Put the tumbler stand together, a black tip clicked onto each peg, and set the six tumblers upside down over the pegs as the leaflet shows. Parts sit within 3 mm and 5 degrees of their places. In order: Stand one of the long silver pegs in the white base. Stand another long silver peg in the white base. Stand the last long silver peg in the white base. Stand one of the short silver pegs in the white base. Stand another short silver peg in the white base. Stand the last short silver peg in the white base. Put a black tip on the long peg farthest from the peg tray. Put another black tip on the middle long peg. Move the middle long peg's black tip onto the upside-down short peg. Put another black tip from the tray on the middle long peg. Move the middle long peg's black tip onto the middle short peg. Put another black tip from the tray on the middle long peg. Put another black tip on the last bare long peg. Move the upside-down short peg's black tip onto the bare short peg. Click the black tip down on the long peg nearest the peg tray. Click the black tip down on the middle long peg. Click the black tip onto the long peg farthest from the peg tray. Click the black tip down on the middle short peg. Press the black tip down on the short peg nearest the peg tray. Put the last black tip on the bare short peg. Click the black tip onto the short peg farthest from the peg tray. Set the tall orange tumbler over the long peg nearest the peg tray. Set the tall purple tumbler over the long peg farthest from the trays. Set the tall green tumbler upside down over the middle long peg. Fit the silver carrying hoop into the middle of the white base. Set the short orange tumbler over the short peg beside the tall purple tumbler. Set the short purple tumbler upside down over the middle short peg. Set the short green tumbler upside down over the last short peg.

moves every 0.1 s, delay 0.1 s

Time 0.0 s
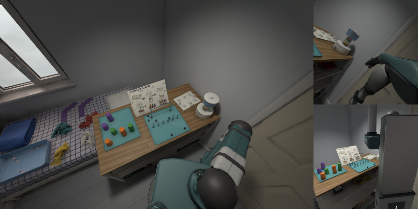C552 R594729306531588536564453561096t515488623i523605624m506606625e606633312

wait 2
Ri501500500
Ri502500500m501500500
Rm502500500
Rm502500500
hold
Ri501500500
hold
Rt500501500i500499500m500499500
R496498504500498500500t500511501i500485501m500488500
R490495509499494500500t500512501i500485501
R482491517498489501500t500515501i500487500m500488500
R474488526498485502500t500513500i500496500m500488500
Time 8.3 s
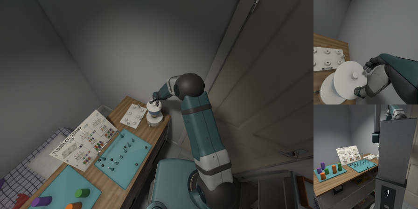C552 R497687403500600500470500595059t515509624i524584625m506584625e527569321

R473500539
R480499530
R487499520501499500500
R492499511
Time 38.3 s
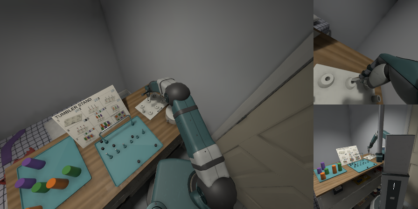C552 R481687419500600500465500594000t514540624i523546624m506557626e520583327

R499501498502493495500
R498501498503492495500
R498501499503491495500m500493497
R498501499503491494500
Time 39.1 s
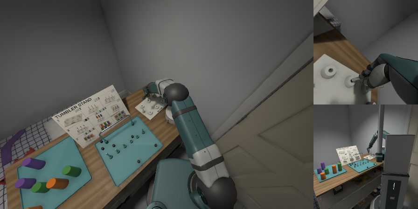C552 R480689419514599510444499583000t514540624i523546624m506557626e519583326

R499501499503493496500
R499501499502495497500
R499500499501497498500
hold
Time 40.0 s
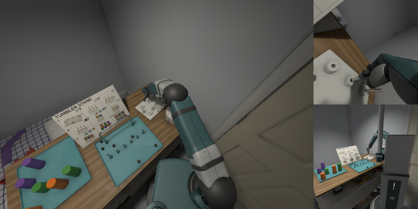C552 R480690419518597516436500577000t514540624i523546624m507557626e518584326

R500507500i500502500m499493497
R500508500
R500508500
R500506500i500501500
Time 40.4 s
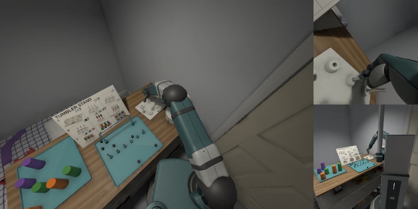C552 R480693419518597515436500577000t514540624i523546624m506557626e518586327

R500504500
hold
hold
hold
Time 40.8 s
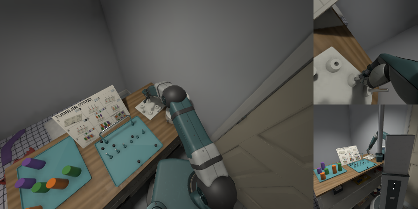C552 R480695419518597516436500577000t513540624i523546624m506557626e518588327

Rt501504499m500497499
Rt500499500i500501500m500499500
Rt500498500i500503501m500502500
Rt500496500i501505501m500504500
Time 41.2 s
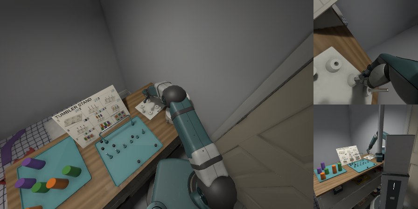C552 R480695419518597516436500577000t513539624i522546624m506558627e518588327

Rt501491500i501515502m500510499
Rt502491500i502517501m500512498
Ri501516501m501510498
Rt501496500i500512499m501502499
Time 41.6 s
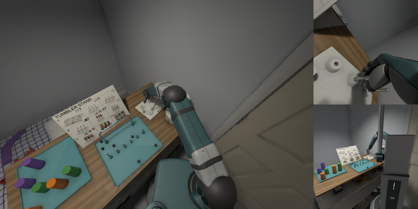C552 R480695419518597516436500577018t514530624i523559625m506569625e518588327

Ri500506500m501497501
Ri500502500m500495501
R501495500
R500485500
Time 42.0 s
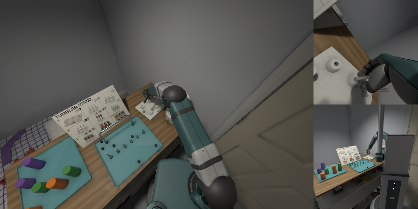C552 R480695419518597515436500577024t514528624i524567626m507567626e518588327

R500475500
R500470499
R497469495500499500500
R490470487499498500500
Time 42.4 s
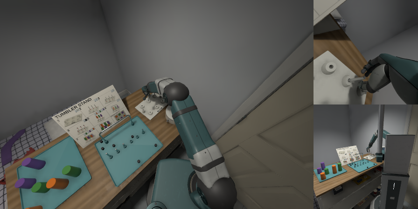C552 R480684419518597516436500577023t514528624i524566626m506566626e519581325

R483473475499497501500
R476478463499497502500
R474483457498496502500
R473487454498495502500
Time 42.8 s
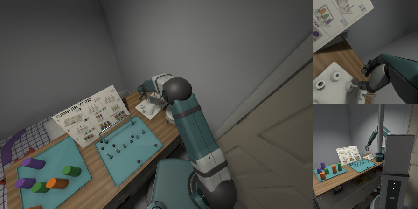C552 R472674407516597516433499574023t514528624i524566626m506566626e517570318

R474489452498495502500
R475489450497496502500
R477489449497496502500
R479490449497496502500
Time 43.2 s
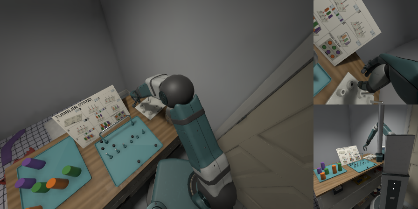C552 R462669386512598514428499569023t514528624i524566626m506566626e514559307

R479491449497496502500
R479491448497496502500
R480493448497496502500
R480495448497495502500
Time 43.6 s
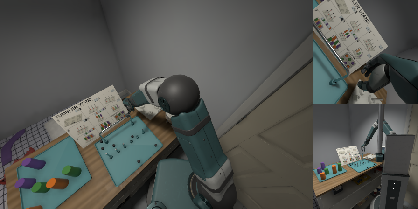C552 R453665364508599512424498565023t514528624i524566626m506566626e513550296

R479499448496495502500
R478505448496495502500
R478511448496494502500
R478516450497493501500
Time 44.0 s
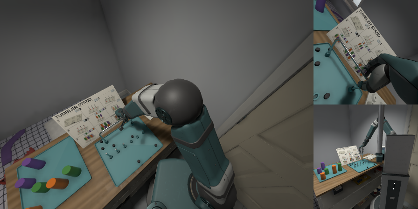C552 R445666343504600507419499559023t514528624i524566626m506566626e511546287

R479518450497493501500
R479517449497493502500
R478516449497493502500
R475516450497492501500
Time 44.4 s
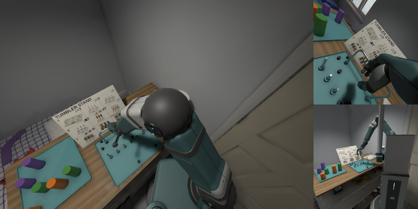C552 R436673322502600504413500550023t514528624i524566626m506566626e505547282

R473517453497492501500
R472517456498492501500
R476515463498493501500
R482510474499495500500
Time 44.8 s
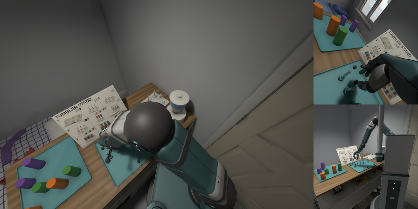C552 R424681302501600501408500538023t514528624i524566626m506566626e494553276

R489506484499497500500
R494503490
R497502495
hold
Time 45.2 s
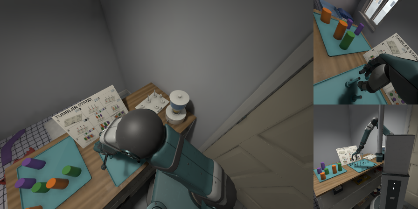C552 R421683297501600500407501536023t514528624i524566626m506566626e492554274

R500500499
hold
hold
hold
R500509501
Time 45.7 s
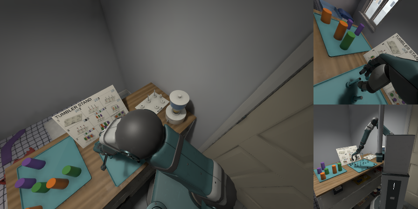C552 R421683297501600500407501536023t514528624i524566626m506566626e492554274

R500518502
R500525501
R501527500
R501523500
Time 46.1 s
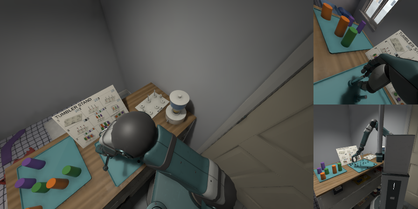C552 R421691297501600500407501536023t514528624i524566626m506566626e488559275

R500517500
R500511500
R500506500
hold
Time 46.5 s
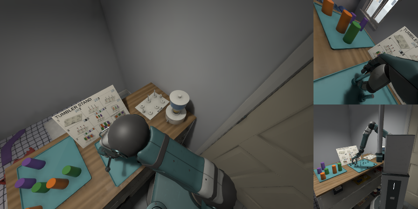C552 R421697297501600500407501536023t514528624i524566626m506566626e484564277

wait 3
Rt501504501i500494500m500494500
hold
Rt501504500i500494499m500494499
Rt500506500i500494500m500494500
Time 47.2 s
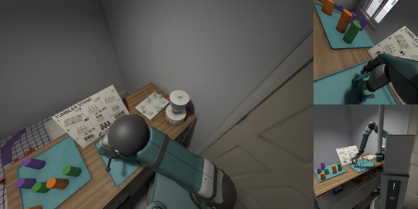C552 R421698297501600500407501536017t515530625i524562626m506562626e483565277

Rt500506500i500494500m500494500
Rt500505500m500495500
Rt500506500i500494500m500494500
Rt500502499i500497499m500499499
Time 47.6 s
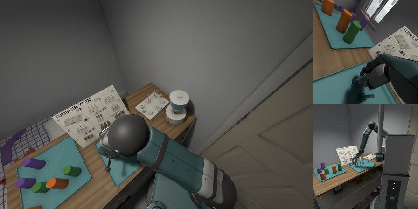C552 R421698297501600500407501536004t515536625i524555626m506555626e483565277

Rt500505498m500498498
Rt501509496i499496497m500497497
R500499500t501511496m500495498
R500492500i498495498
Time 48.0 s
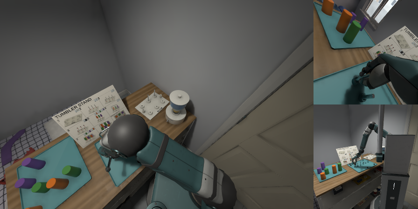C552 R421698297501600500407501536002t515538624i524554625m507554625e483565277

R501484501
R503477503500501500500
R505472508500502500500m499496498
R509467520500504500500
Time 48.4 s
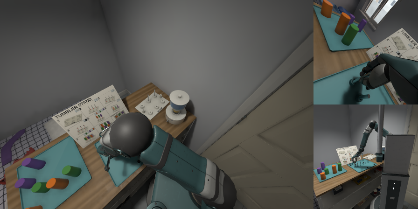C552 R421692298500600500407500536001t515538624i524555625m507554625e487561276

R513464530500507500500
R516463536500508500500
R517463539500509500500
R516463540500509500500
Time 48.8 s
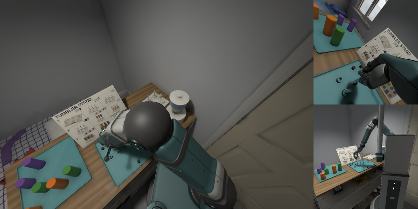C552 R426677309500600500411500545001t515539624i523555625m506554625e497551278

R515463540500509500500
R513463541500508500500
R513464541500508499500
R514468543500508499500
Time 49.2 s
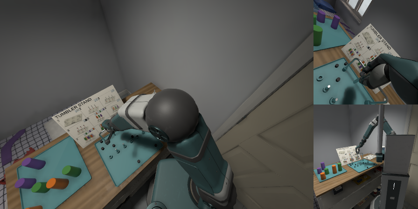C552 R432661325500600500417500556001t515539624i523555625m506554625e508544279

R515472546500509500500
R517479550501509500500
R519488551501509500500
R520498552500510500500
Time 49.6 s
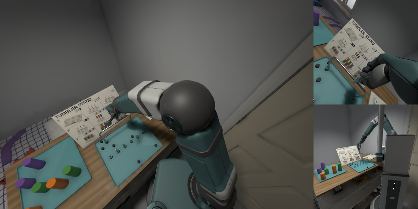C552 R438650344500600500425500566001t515539624i523555625m506554625e514542282

R521505553500510500500
R523512551501509500500
R524517549501509500500
R523521547501508500500
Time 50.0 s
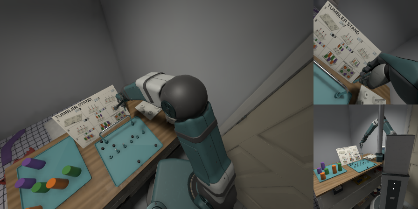C552 R447652368500600500436500577001t515539624i523555625m506554625e514549295

R523524546501508500500t500508498i499494498
R523528544501508500500
R523530542501507500500
R523533539501506500500
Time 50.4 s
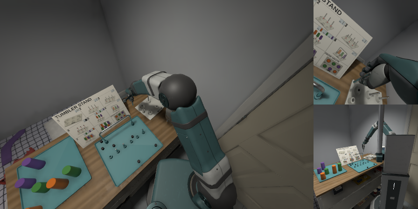C552 R455661385500600499445501583001t515538624i524554625m506554625e514556304

R523537535501506500500
R521539530501506500500t501509497i499496498
R518538524501505500500
R512531514
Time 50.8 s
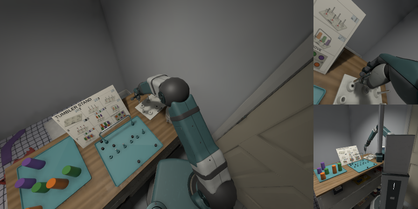C552 R465678401500600499453501588000t515539624i524554625m506554625e514572318

R505523506501501500500
R502513501
R501507500
hold
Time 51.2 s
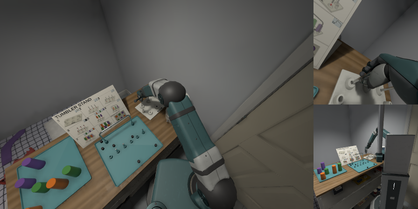C552 R467687404500600500455500589000t515539624i524554625m506554625e514576320

R500501500
hold
hold
R499504500
R499509500
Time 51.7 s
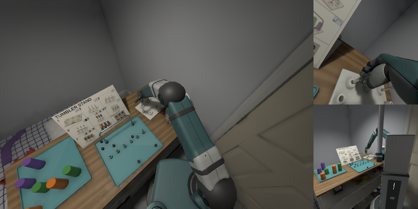C552 R467688404500600500455500589000t515539624i524554625m506554625e513577321

R499510500
R500509499
R500508499
R500509500
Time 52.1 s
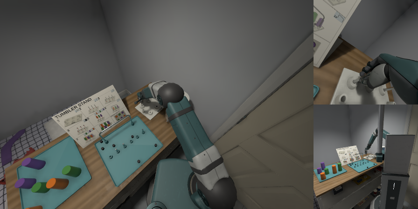C552 R467692404500600500455500589000t515539624i524554625m506554625e513580322

R500507500
R500505500
hold
hold
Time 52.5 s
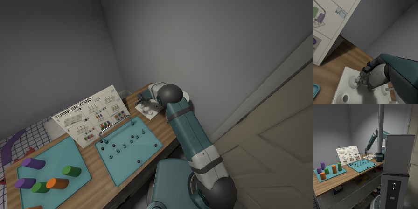C552 R467695404500600500455500589000t515539624i524554625m506554625e513582322

R500500500
R500500500500500500500
hold
Rt501504498i499499499m500500499
Rt500495500i500506500m500507500
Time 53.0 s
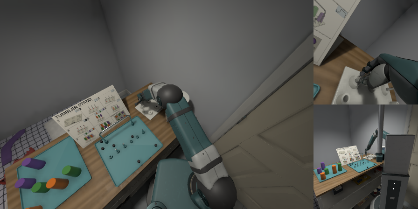C552 R467695404500600500455500589000t515539624i524554625m506554625e512582322

Rt500489500i501510500m500512500
Rt500488501i501511501m500512501
Ri500507501m500507501
Rt500497500
